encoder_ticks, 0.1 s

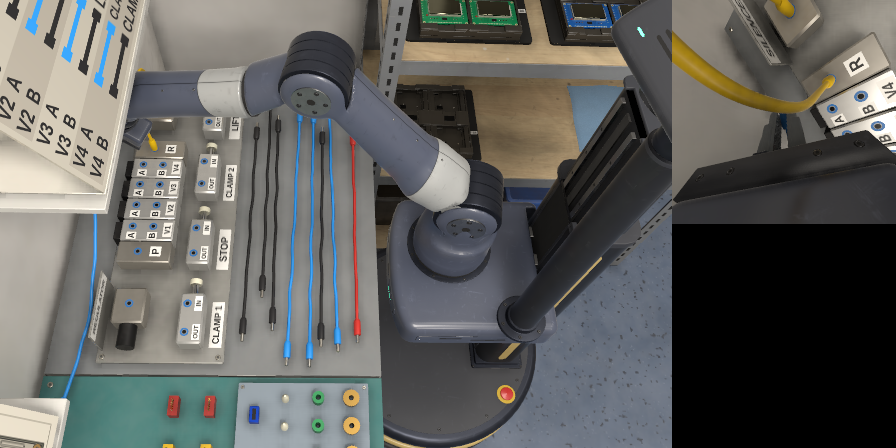R joints 10 52 54 -17 53 -72, 709 -170 97, 33 -29 -90, -86 29 -42, 11. Torso joints 412. Base. Camera 327 546 1073, -4 -48 -88, -100 0 4
2165,2637,2659,1856,2647,1229,11,412,0,0,2048

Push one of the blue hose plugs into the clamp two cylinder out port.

2182,2600,2709,1935,2612,1255,0,412,0,0,2048
